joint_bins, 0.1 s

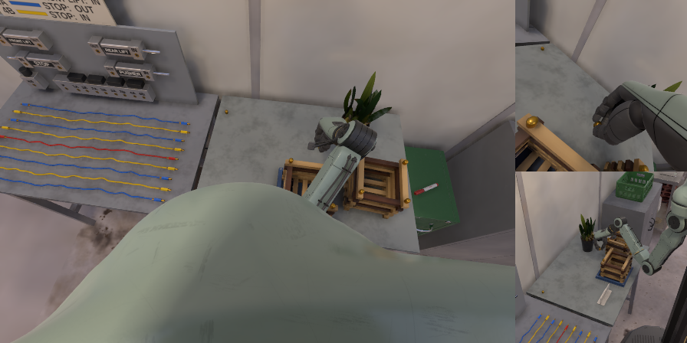R joints 47 11 113 20 -91 -28, 488 -317 171, 1 0 -100, 97 -22 1, 4, tips 19 44 149, 31 67 150, 8 67 149, -14 51 68. Torso joints 779. Base. Camera 91 -12 878, 43 -8 -90, -19 -98 0

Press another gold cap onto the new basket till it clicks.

137 127 133 136 120 117 0 128 128 128 128 128 128 128 128 128 128 128 128 128 128 128 128
